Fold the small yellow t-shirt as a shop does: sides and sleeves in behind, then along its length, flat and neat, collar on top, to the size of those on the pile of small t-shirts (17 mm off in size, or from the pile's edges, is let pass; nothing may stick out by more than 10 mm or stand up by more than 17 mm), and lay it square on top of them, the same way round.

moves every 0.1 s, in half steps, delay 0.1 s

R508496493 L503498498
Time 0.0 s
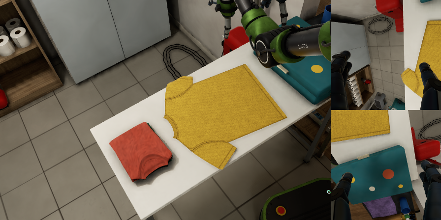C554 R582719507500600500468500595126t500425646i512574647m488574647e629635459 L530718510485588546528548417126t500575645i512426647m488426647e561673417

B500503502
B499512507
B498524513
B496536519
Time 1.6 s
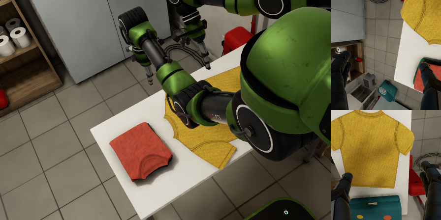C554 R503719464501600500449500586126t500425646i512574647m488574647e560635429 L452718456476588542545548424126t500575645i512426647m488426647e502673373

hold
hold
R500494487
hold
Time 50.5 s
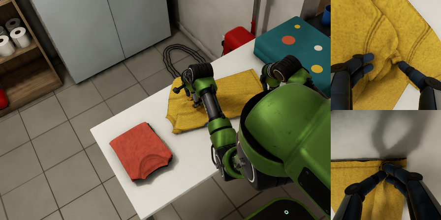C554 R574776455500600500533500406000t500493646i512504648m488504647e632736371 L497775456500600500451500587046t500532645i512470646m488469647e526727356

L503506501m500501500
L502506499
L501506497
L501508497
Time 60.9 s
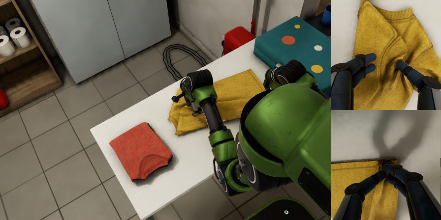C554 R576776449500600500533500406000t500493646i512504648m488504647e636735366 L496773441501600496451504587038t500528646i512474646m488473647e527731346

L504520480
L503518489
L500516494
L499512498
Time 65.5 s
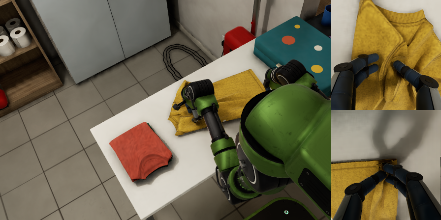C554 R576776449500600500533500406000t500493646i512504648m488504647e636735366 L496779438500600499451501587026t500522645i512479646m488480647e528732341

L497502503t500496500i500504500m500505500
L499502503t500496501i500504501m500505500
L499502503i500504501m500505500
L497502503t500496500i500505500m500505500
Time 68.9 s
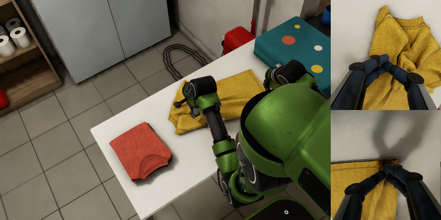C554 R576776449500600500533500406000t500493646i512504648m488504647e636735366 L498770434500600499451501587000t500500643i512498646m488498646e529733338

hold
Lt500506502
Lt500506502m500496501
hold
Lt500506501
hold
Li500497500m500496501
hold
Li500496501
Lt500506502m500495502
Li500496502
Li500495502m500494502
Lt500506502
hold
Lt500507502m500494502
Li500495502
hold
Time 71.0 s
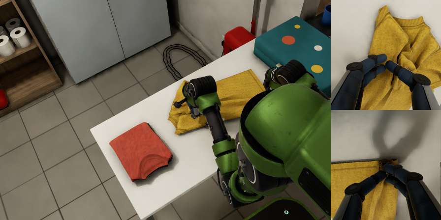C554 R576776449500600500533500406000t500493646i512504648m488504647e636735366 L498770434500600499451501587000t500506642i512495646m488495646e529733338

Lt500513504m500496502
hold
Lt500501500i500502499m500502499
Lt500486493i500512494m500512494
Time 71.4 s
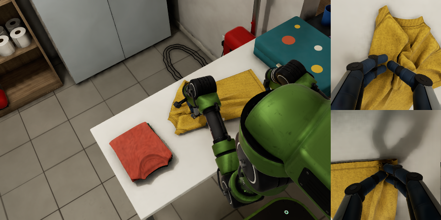C554 R576776449500600500533500406000t500493646i512504648m488504647e636735366 L498770434500600499451501587001t500512643i512495646m488494646e529733338

Lt500476486i500520489m500520489
Lt500479488i500517490
Lt500488494i500511494m500510494
Lt500496499i500505498m500504498
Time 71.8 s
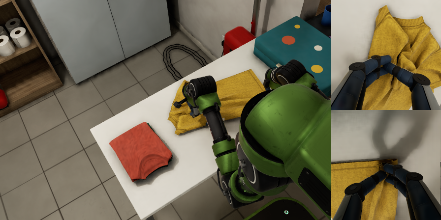C554 R576776449500600500533500406000t500493646i512504648m488504647e636735366 L498770434500600499451501587000t500503638i512502643m488501643e529733338

Lt500502501i500500501m500500501
Lt500508503i500496502m500495502
Lt500510504i500494503m500494503
hold
Lt500504502i500497501m500497501
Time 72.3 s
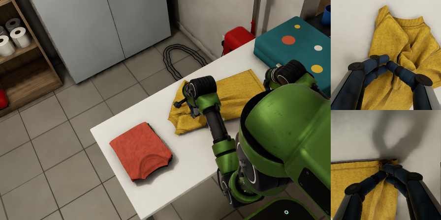C554 R576776449500600500533500406000t500493646i512504648m488504647e636735366 L498770434500600499451501587000t500511642i512497646m488496646e529733338

Lt500490496i500507496m500507496
Lt500479490i500517491m500516491
Lt500476486i500520488m500519489
Lt500484491i500514492m500513493
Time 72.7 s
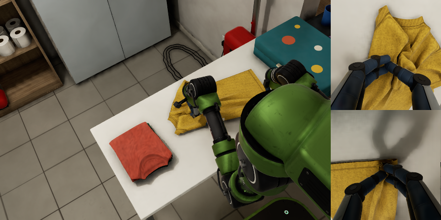C554 R576776449500600500533500406000t500493646i512504648m488504647e636735366 L498770434500600499451501587000t500505640i512501644m488500643e529733338

Lt500492496i500508496m500508496
Lt500499500i500502499m500502499
Lt500505502i500498501m500498501
Lt500509504i500494503m500494503
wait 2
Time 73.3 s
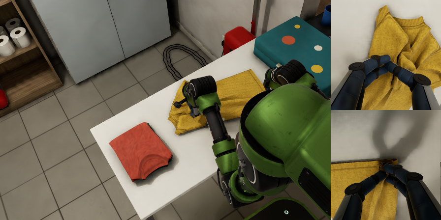C554 R576776449500600500533500406000t500493646i512504648m488504647e636735366 L498770434500600499451501587000t500507641i512499645m488498644e529733338

Lt500494498i500505498m500505498
Lt500482491i500514492m500514493
Lt500476486i500520488m500520489
Lt500482489i500515491m500515491
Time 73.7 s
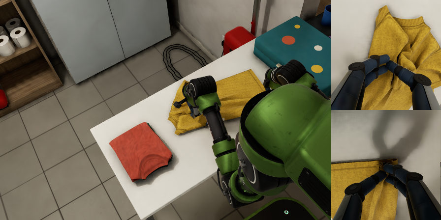C554 R576776449500600500533500406000t500493646i512504648m488504647e636735366 L498770434500600499451501587000t500506641i512500645m488499644e529733338

Lt500490495i500509495m500509495
Lt500498499i500504498m500503498
Lt500503502i500499501m500499501
Lt500509504i500495503m500494503
Lt500509503i500495502
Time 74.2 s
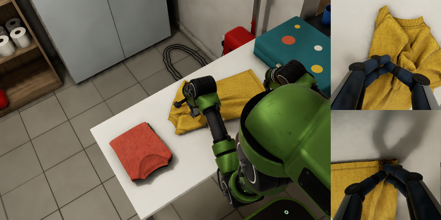C554 R576776449500600500533500406000t500493646i512504648m488504647e636735366 L498770434500600499451501587000t500505641i512500645m488499644e529733338

hold
Lt500501500i500500499m500500499
Lt500487494i500510495m500510495
Lt500477488i500518490m500518490
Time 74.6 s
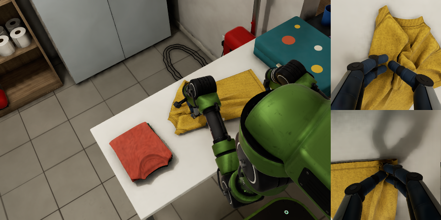C554 R576776449500600500533500406000t500493646i512504648m488504647e636735366 L498770434500600499451501587000t500512643i512497645m488496645e529733338

Lt500478487i500518490m500518490
Lt500486492i500512493m500512493
Lt500494497i500506497m500506497
Lt500500501i500501500m500501500
Lt500506503i500497502m500496502
Lt500509504i500494503m500494503
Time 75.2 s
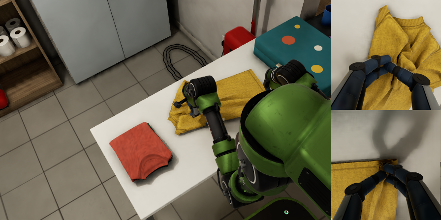C554 R576776449500600500533500406000t500493646i512504648m488504647e636735366 L498770434500600499451501587000t500505640i512500644m488500644e529733338

Li500495502
hold
Lt500493497i500505497m500505497
Lt500481490i500514492m500514492
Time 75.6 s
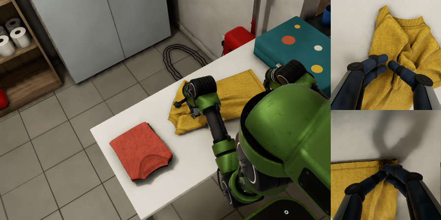C554 R576776449500600500533500406000t500493646i512504648m488504647e636735366 L498770434500600499451501587000t500513644i512496646m488495646e529733338

Lt500475485i500520488m500520488
Lt500482489i500515491m500515491
Lt500491495i500509495m500509495
L499498503t500495498i500506497m500505497
L496494520t500503501i500496501m500496501
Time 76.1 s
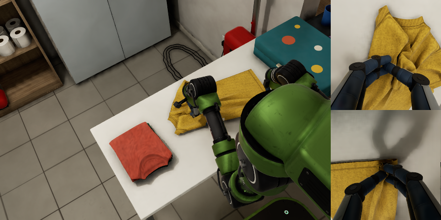C554 R576776449500600500533500406000t500493646i512504648m488504647e636735366 L498770434500600499451501587000t500503639i512501643m488501643e529733338

L491490541t500517504i500481503m500481503
L489490556t500525505i500477503m500479503
L489490561i500476503m500476503
L490492558503500501500t500512502m500485501
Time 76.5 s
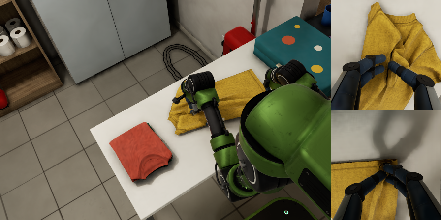C554 R576776449500600501533500406000t500493646i512504648m488504647e636735366 L497769440500600499451501587013t500517643i512487646m488487646e527732344

L489492556t500504501i500493500m500492500
L491494554t500501501m500498500
L491496554
L490498552t500499500
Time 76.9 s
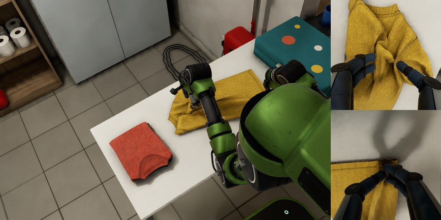C554 R576776449500600500533500406000t500493646i512504648m488504647e636735366 L495768450500600499451501587039t500529645i512473647m488473647e525728353

L490498552t500499500
L492502551t500499500i500501500m500501500
L492504553
L492510553
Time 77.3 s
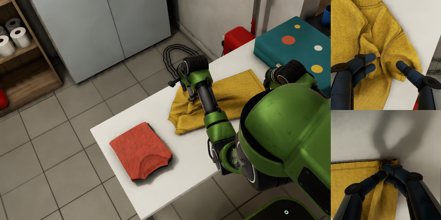C554 R576776449500600500533500406000t500493646i512504648m488504647e636735366 L493769460500600499451501587038t500528645i512473647m488473647e523724362

L492514551
L492518540
L495520529
L497518516
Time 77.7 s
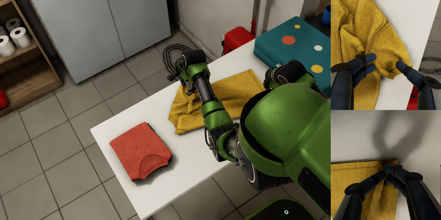C554 R576776449500600500533500406000t500493646i512504648m488504647e636735366 L492771468500600499451501587037t500528645i512474647m488474647e522719370

L498518507
L500516500
L499518498
L499516498
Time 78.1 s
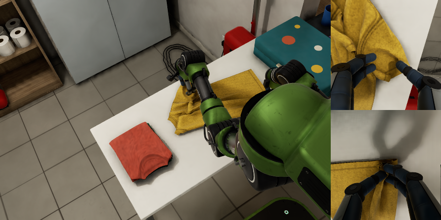C554 R576776449500600500533500406000t500493646i512504648m488504647e636735366 L491775471500600499451500587037t500528645i512474647m488474647e521717372

L499518498
L499518498
L502518499
L501518497
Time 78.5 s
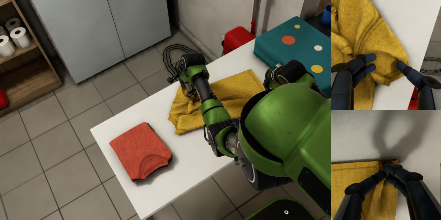C554 R576776449500600500533500406000t500493646i512504648m488504647e636735366 L491778471500600500451500587037t500528645i512474647m488474647e521717372

L501516497
hold
hold
hold
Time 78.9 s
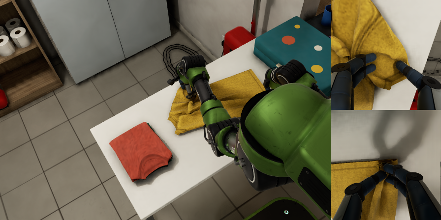C554 R576776449500600500533500406000t500493646i512504648m488504647e636735366 L491780471500600500451500587037t500527645i512474647m488474647e521717372

L498504501
L497504503
L494502506t500500501
L493502511
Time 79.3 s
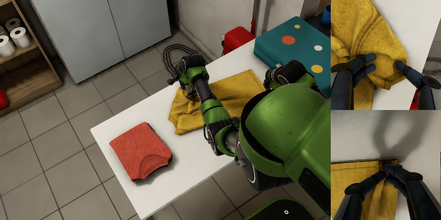C554 R576776449500600500533500406000t500493646i512504648m488504647e636735366 L491780472500600500451500587036t500527645i512474647m488474647e521716373

L490502514
L489504516
L489504516
L489504516t500503501i500501500m500501500
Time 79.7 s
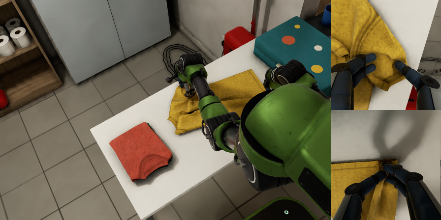C554 R576776449500600500533500406000t500493646i512504648m488504647e636735366 L489780474500600500451500587034t500525645i512474647m488474647e520714375

L491504516
L490504514t500504501
L488504515
L488504515
